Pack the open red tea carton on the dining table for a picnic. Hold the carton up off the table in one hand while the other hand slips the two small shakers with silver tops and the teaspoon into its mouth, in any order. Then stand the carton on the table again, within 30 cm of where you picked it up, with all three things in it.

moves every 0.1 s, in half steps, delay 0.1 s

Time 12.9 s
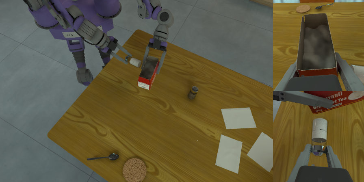C561 R484693401569571488451535420033e391575444 L509687378471560425407500537065e479576461

R494482499523526495500
R494482499523528493500
R494480499523528493500
R494480499525526493500
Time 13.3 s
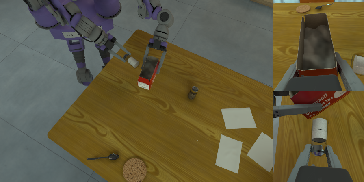C561 R482688401570570486436552443033e388573447 L509687378471560425407500537065e479576461

R496480499525526493500
R496480499523528493500
R498480500523528493500
R498480498523526493500
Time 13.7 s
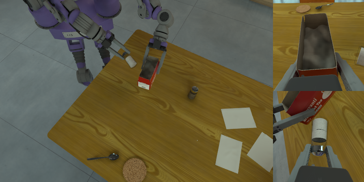C561 R481684401570570485430562464033e384571450 L509687378471560425407500537065e479576461

R501478496523526493500
R502478496525528493500
R502478496525526493500
R502478496523526493500
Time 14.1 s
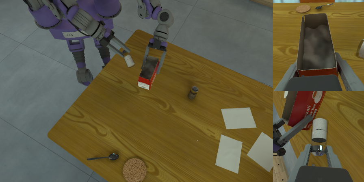C561 R481679400570569483429571495033e381569453 L509687378471560425407500537065e479576461

R505478495523526493500
R507478495523526491500
R509478495523526491500
R511476495525526491500
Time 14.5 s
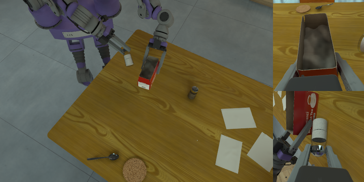C561 R483675399571568481436573522033e378568455 L509687378471560425407500537065e479576461

R511476493525526491500
R511476493523526491500
R513476494523526491500
R515476492523526491500
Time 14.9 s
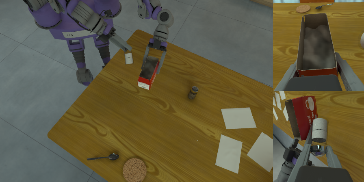C561 R485669398571567480447570548033e376568457 L509687378471560425407500537065e479576461

R515476492525526491500
R515474490525526491500
R517474490523526491500
R519476490523526491500
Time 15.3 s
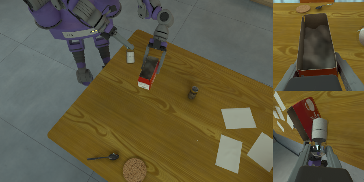C561 R488664396571567479464561570033e375567458 L509687378471560425407500537065e479576461

R521474491523526491500
R522474489524526489500
R519474490524526489500
R519474490525526491500
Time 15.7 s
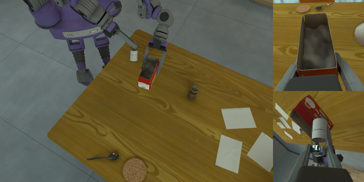C561 R493658393572566476484549586033e375567458 L509687378471560425407500537065e479576461

R522474489525526491500
R524476489524524489500
R524478487524524489500
R526482485523526491500
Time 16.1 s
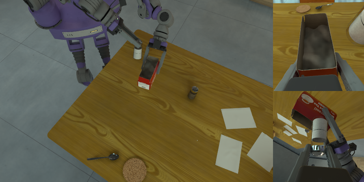C561 R498653391572565475504532595033e376567457 L509687378471560425407500537065e479576461

R531486480523526491500
R533490476524526489500
R538496473523524491500
R540502473521522491500
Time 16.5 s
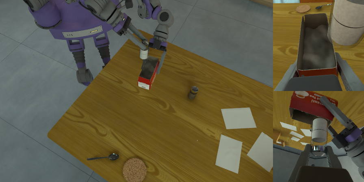C561 R505650386571564473525513596033e380569455 L509687378471560425407500537065e479576461

R533506476517518492500
R525506481511512495500
R511502489504506499500
hold
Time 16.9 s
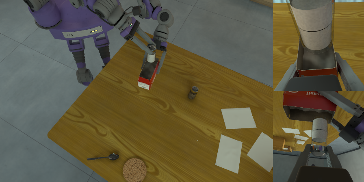C561 R512652381571564472536501593033e387572451 L509687378471560425407500537065e479576461

hold
hold
R498516502503500494500
R494534501503500490500
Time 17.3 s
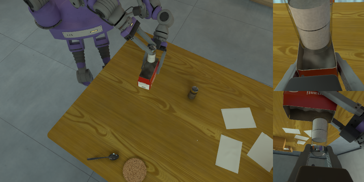C561 R512652381571564472537500593033e387572450 L509687378471560425407500537065e479576461

R494546499
R496554499
R498560502502500500500
R498560502
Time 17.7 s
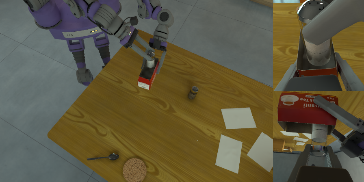C561 R511663381574562473537498593033e390574448 L509687378471560425407500537065e479576461

R498550502
R498540502
R498530500
R498520500500500500510
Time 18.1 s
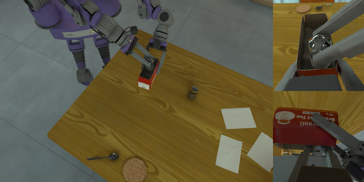C561 R510673382574562473537497593033e395577444 L509687378471560425407500537065e479576461

R498510500500500500506
hold
hold
hold
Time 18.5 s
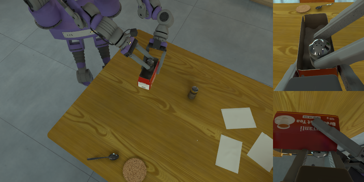C561 R510675381574561473537497593042e397578443 L509687378471560425407500537065e479576461

hold
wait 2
R500482500
R502460500
R504438501
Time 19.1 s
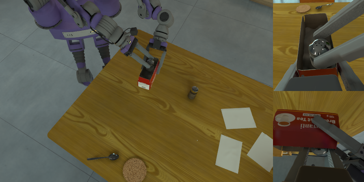C561 R510673381574562473537497593039e396577443 L509687378471560425407500537065e479576461

R511430495500498500522
R533464478500494502500
R559506463499492504500
R574532457499490504500
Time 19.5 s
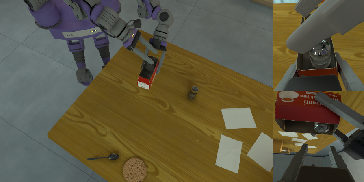C561 R515663378574563475534498594054e393575445 L509687378471560425407500537065e479576461

R574544459498490502500
R571548463498492502500
R573546463499492504500
R575546463499490504500
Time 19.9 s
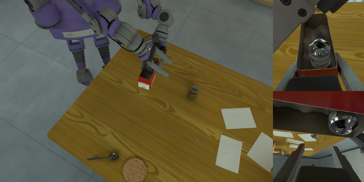C561 R532672369574565480527499596061e407587436 L509687378471560425407500537065e479576461

R575544465500490502500
R569540468500492502500
R562536472500492502500
R549528480
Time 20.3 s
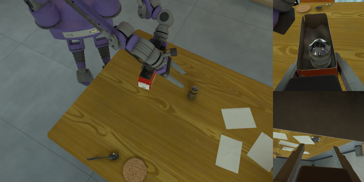C561 R548682362573567485520500598061e420605428 L509687378471560425407500537065e479576461

R532518486498496500500
R515508494
R502502498500500500500
hold
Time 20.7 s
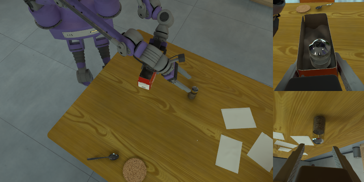C561 R554685359573567487518500598061e426617426 L509687378471560425407500537065e479576461

hold
R514514498
R529528496500500498489
R537538493
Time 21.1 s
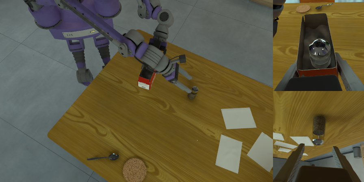C561 R556688359573567487518500598061e427619425 L509687378471560425407500537065e479576461

R539540493
R531532494
R521522497500502500500
hold
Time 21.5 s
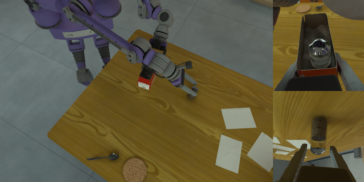C561 R563695357573567487518500598050e432636425 L509687378471560425407500537065e479576461

R502502498
hold
R500500500500500500478
R500500500
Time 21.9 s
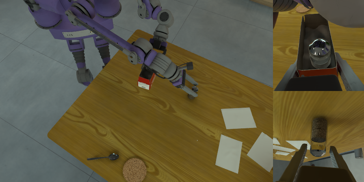C561 R564696357573567486519500598050e433640425 L509687378471560425407500537065e479576461

hold
hold
hold
hold
R498478500500500500494
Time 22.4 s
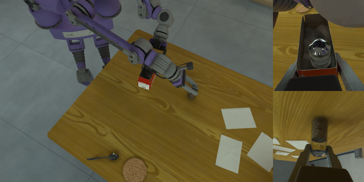C561 R564696357573567486518500598033e433640425 L509687378471560425407500537065e479576461

R496456501
R479440505500502500500
R457430509500504500500
R436426510500508500500
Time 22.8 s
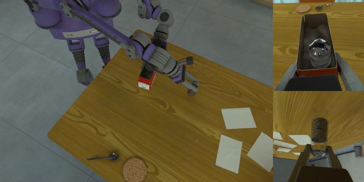C561 R561686358573567486520500598033e432631425 L509687378470560425407500537065e479576461

R426428513500510500500
R420430514500508500500
R419430516500508502500
R421428516500510502500
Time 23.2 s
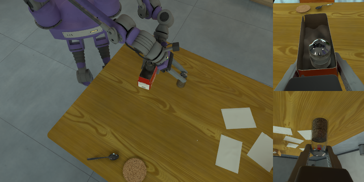C561 R544670360572566481526500597033e419603429 L509687378470560425407500537065e479576461

R422428514500510500500
R420430514500508498500
R416436513500508500500
R411456515500506500500
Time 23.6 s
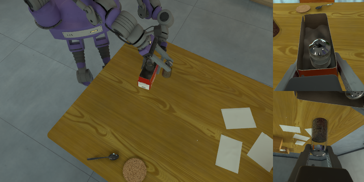C561 R526654364571566476533500594033e404585437 L509687378470560425407500537065e479576461

R411480519500506500500
R426498515
R448506510
R475506505
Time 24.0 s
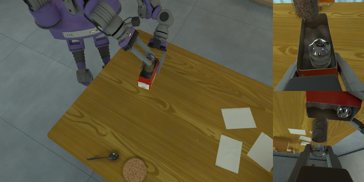C561 R508651367570566473536500593033e390574445 L509687378471560425407500537065e479576461

hold
hold
R500500500
hold
R500510498504502499500
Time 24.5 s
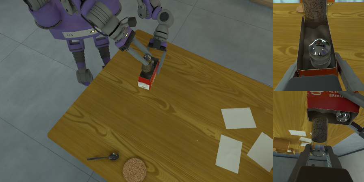C561 R507651368570566473536500593033e389573446 L509687378471560425407500537065e479576461

R500522498510502497500
R498540498510500499500
R498554500
R498560502502500500500
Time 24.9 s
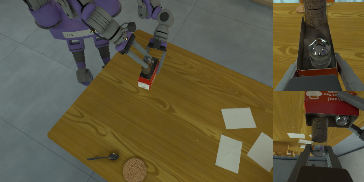C561 R507655367570567476537495593033e390575444 L509687378471560425407500537065e479576461

R498562502
R496556499
R496546499
R498534502
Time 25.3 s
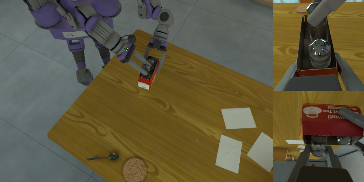C561 R506668368570567477537494593033e395578440 L509687378471560425407500537065e479576461

R500524502500500500510
R500512500500500500506
hold
hold
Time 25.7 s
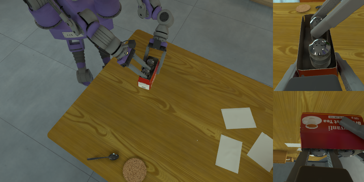C561 R506675368570567477537494593042e397580438 L509687378471560426407500537065e479576461

hold
hold
R500478500
R498454498
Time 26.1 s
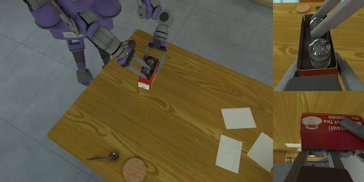C561 R506675368570567477537494593039e397580438 L509687378471560426407500537065e479576461

R491434493
R482426480500498498491
R464460453499496496500
R446506431497496496500
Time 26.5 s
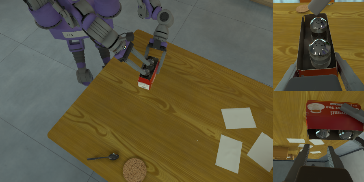C561 R504662365570567477536494593039e391576442 L509687378471560426407500537065e479576461

R439530422497496496500
R439536422497494496500
R439538422498494498500
R439536422498494498500
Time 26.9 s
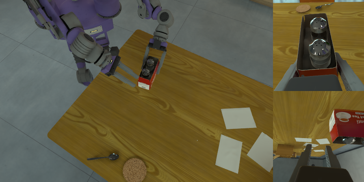C561 R491666349573564478532495594030e390579435 L509687378471560426407500537065e479576461

R437536421497496496500
R437536421497496496500
R439536422496494498500
R439536422496494498500
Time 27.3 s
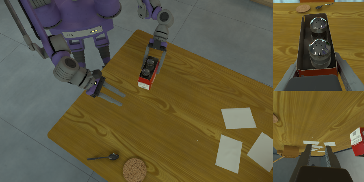C561 R478674332576562480529496596030e389586423 L509687378471560426407500537065e479576461

R439536422499496496500
R439536422499496496500
R437536421497494496500
R437536421496494498500
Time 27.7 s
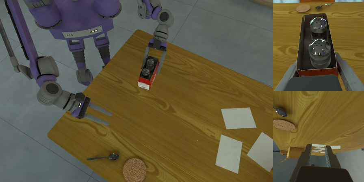C561 R464683314579559482525497597030e386598411 L509687378471560426407500537065e479576461

R439536422496496498500
R441536422497496496500
R443534426497496496500
R446530435497496496500
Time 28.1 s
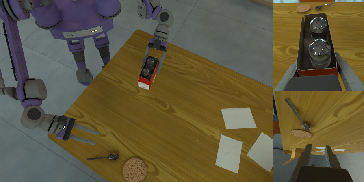C561 R451691297581557484520499598030e381614399 L509687378471560426407500537065e479576461

R458524450
R472516464
R488508482
R497502496498500500500
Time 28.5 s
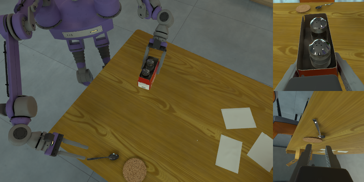C561 R442696286582555485518500598030e377630393 L509687378471560426407500537065e479576461

R500500500
R498500500500500500500
hold
R502502500
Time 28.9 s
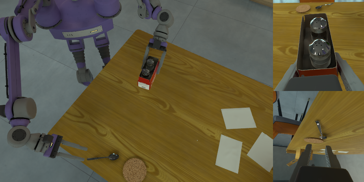C561 R441696285582555485518500598030e376631392 L509687378471560426407500537065e479576461

R512514500
R522528499500498500500
R531540496
R535544494
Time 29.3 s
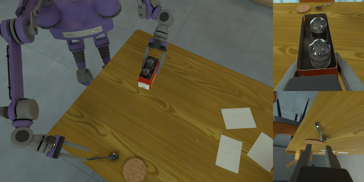C561 R443700285582555485517500598030e377634392 L509687378471560426407500537065e479576461

R533542496
R525536497
R518526502
R513516510500500500490
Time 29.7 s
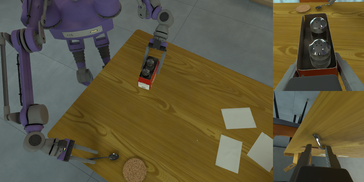C561 R450709284583555486517500599030e380646391 L509687378471560426407500537065e479576461

R506508519
R501502522
R500498516
hold
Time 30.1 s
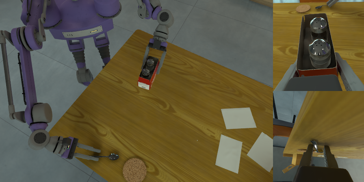C561 R452711287583554486517500599020e381641392 L509687378471560426407500537065e479576461

R500500500
R500500500500500500480
hold
hold
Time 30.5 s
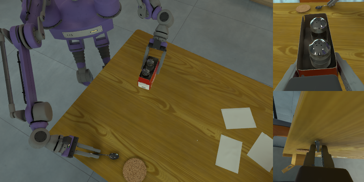C561 R452711288583555486517500599008e381640392 L509687378471560426407500537065e479576461

hold
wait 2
R500480500
R502458502500498500500
R508444515493490505500
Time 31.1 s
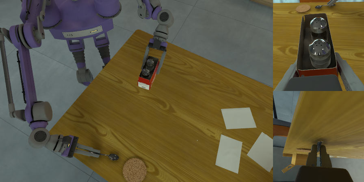C561 R452709288583555486517500599006e381639392 L509687378471560426407500537065e479576461

R517440528485482508500
R522446535480478512500
R525456539478476513500
R525462539476474513500
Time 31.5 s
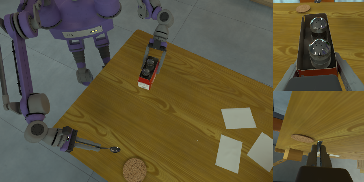C561 R454698292581557489508508599006e383627395 L509687378471560426407500537065e479576461

R523462539478474513500
R525460541478474515500
R525462541478474515500
R527462542478474513500
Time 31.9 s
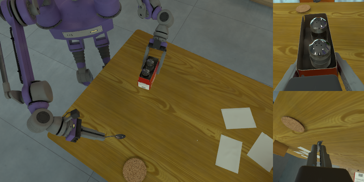C561 R460690301576564494487525596006e386615400 L509687378471560426407500537065e479576461

R525462539478474513500
R525462539478474513500
R525464539478474513500
R527464542476474515500
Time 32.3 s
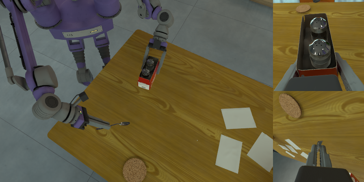C561 R466680311569573497462539584006e389606406 L509687378471560426407500537065e479576461

R527464542476474515500
R527464542478474513500
R527464542478474513500
R529464542478474513500
